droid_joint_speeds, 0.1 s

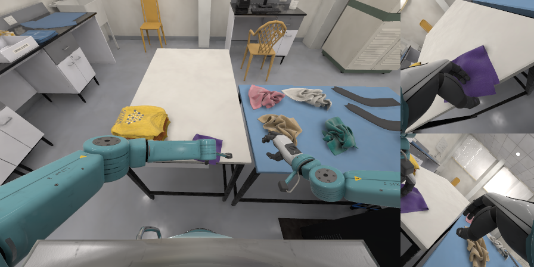R joints 71 72 -118 127 -36 -51 113, 427 -261 962, 49 11 -87, 85 18 50, 36, tips 15 21 124, 21 72 125, 4 72 125. L joints 60 3 -98 71 27 -71 94, 466 -24 820, -10 -1 -100, -99 -12 10, 50, tips 15 -14 124, 21 -79 126, 4 -79 125. Torso joints 399. Base. Head 0 52. Camera 115 0 1448, 62 0 -79, 0 -100 0

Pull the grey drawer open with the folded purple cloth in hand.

[0.00, 0.00, 0.00, 0.00, 0.00, 0.00, 0.00, 0.63, 0.000, 0.000, 0.000, 0.000, 0.000, 0.000, 0.000, 0.000, 0.000, -0.07, 0.07, 0.00, 0.24, -0.12, -0.16, 0.21, 0.48, 0.000, 0.000, 0.000, 0.000, 0.000, 0.000, 0.000, 0.000, 0.000, 0.000, 0.000, 0.000, 0.00, 0.00, 0.00]
